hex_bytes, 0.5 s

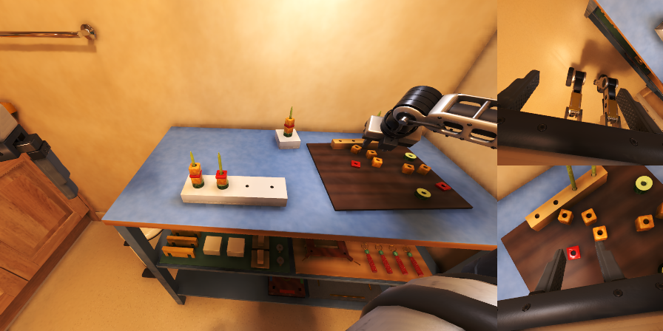R 379 330 477, 23 81 53, 92 -1 -39, 43. L -310 205 161, 0 100 0, 90 0 44, 110. Camera 1258, 0 65 76, 100 0 0

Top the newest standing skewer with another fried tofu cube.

8419BBB1E7D185C8579B5800800800800800800000
